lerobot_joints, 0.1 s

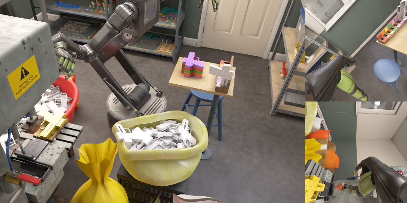R joints -33 34 106 99 74 -66 -82, 68 -784 233, 20 -83 -52, 94 2 34, 34, tips 15 13 124, 15 81 125, 6 43 75, -10 41 66, -21 39 60. L joints 90 89 -60 131 85 -85 42, 364 339 262, 0 0 -100, -100 0 0, 96, tips 15 12 123, 21 -106 124, 4 -106 125, -13 -107 122, -28 -104 102. Torso joints 332. Base. Camera 899 -1493 975, -34 68 -65, 88 48 4
{"right_j1.pos": -32.6, "right_j2.pos": 33.9, "right_j3.pos": 105.6, "right_j4.pos": 98.9, "right_j5.pos": 73.7, "right_j6.pos": -66.0, "right_j7.pos": -82.0, "right_grip.pos": 36, "right_thumb_x.pos": 15.3, "right_thumb_y.pos": 12.9, "right_thumb_z.pos": 124.4, "right_index_x.pos": 14.8, "right_index_y.pos": 81.1, "right_index_z.pos": 125.3, "right_middle_x.pos": 6.4, "right_middle_y.pos": 43.4, "right_middle_z.pos": 74.7, "right_ring_x.pos": -9.8, "right_ring_y.pos": 40.5, "right_ring_z.pos": 65.9, "right_little_x.pos": -21.5, "right_little_y.pos": 39.1, "right_little_z.pos": 59.6, "left_j1.pos": 90.1, "left_j2.pos": 89.0, "left_j3.pos": -59.9, "left_j4.pos": 131.3, "left_j5.pos": 85.1, "left_j6.pos": -85.3, "left_j7.pos": 42.4, "left_grip.pos": 100, "left_thumb_x.pos": 15.1, "left_thumb_y.pos": 12.0, "left_thumb_z.pos": 123.1, "left_index_x.pos": 21.1, "left_index_y.pos": -105.7, "left_index_z.pos": 124.2, "left_middle_x.pos": 4.0, "left_middle_y.pos": -106.2, "left_middle_z.pos": 125.3, "left_ring_x.pos": -12.5, "left_ring_y.pos": -106.9, "left_ring_z.pos": 121.5, "left_little_x.pos": -28.1, "left_little_y.pos": -104.4, "left_little_z.pos": 102.2, "t1.pos": 331.9, "forward.pos": 0.0, "left.pos": 0.0, "turn_left.pos": 0.0}

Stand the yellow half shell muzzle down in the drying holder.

{"right_j1.pos": -35.9, "right_j2.pos": 32.1, "right_j3.pos": 104.6, "right_j4.pos": 96.5, "right_j5.pos": 77.6, "right_j6.pos": -67.8, "right_j7.pos": -99.3, "right_grip.pos": 36, "right_thumb_x.pos": 15.3, "right_thumb_y.pos": 12.6, "right_thumb_z.pos": 124.4, "right_index_x.pos": 15.1, "right_index_y.pos": 81.4, "right_index_z.pos": 125.4, "right_middle_x.pos": 6.4, "right_middle_y.pos": 43.4, "right_middle_z.pos": 74.8, "right_ring_x.pos": -9.8, "right_ring_y.pos": 40.5, "right_ring_z.pos": 66.0, "right_little_x.pos": -21.3, "right_little_y.pos": 39.1, "right_little_z.pos": 59.7, "left_j1.pos": 90.1, "left_j2.pos": 89.0, "left_j3.pos": -59.9, "left_j4.pos": 131.3, "left_j5.pos": 85.1, "left_j6.pos": -85.4, "left_j7.pos": 42.4, "left_grip.pos": 100, "left_thumb_x.pos": 15.1, "left_thumb_y.pos": 12.0, "left_thumb_z.pos": 123.1, "left_index_x.pos": 21.1, "left_index_y.pos": -105.6, "left_index_z.pos": 124.2, "left_middle_x.pos": 4.0, "left_middle_y.pos": -106.2, "left_middle_z.pos": 125.3, "left_ring_x.pos": -12.5, "left_ring_y.pos": -106.9, "left_ring_z.pos": 121.5, "left_little_x.pos": -28.1, "left_little_y.pos": -104.4, "left_little_z.pos": 102.2, "t1.pos": 331.9, "forward.pos": -0.1, "left.pos": 0.2, "turn_left.pos": 0.0}
